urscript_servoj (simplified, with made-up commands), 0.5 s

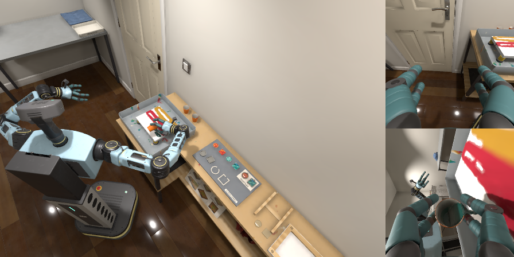R joints 73 110 -86 99 -10 79 -109, 364 -388 134, 32 91 -28, 5 -31 -95, 37, tips 19 -27 131, 19 27 131, -19 27 131, -19 -28 131. L joints 51 63 -32 128 -105 60 -75, 508 137 197, 64 -57 -52, -67 -74 0, 100, tips 19 58 131, 19 -58 131, -19 -58 131, -19 58 131. Torso joints 603. Base. Camera -420 -643 1174, 61 0 -79, 10 -99 8
right: servoj([1.2725, 1.9182, -1.5048, 1.7309, -0.1794, 1.3705, -1.9011])
right: rq_move(170)
right: set_thumb([0.019, -0.027, 0.131])
right: set_index([0.019, 0.027, 0.131])
right: set_middle([-0.019, 0.027, 0.131])
right: set_ring([-0.019, -0.028, 0.131])
left: servoj([0.8854, 1.0985, -0.5621, 2.2366, -1.8327, 1.0439, -1.3115])
left: rq_move(27)
left: set_thumb([0.019, 0.058, 0.131])
left: set_index([0.019, -0.058, 0.131])
left: set_middle([-0.019, -0.058, 0.131])
left: set_ring([-0.019, 0.058, 0.131])
set_torso([0.603])
set_base([0.000, 0.000, 0.0000])

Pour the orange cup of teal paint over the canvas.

right: servoj([1.2636, 1.7666, -1.4653, 1.7639, -0.1771, 1.2067, -1.7959])
right: rq_move(169)
right: set_middle([-0.019, 0.019, 0.129])
right: set_ring([-0.019, -0.019, 0.130])
set_base([0.000, 0.000, 0.0004])
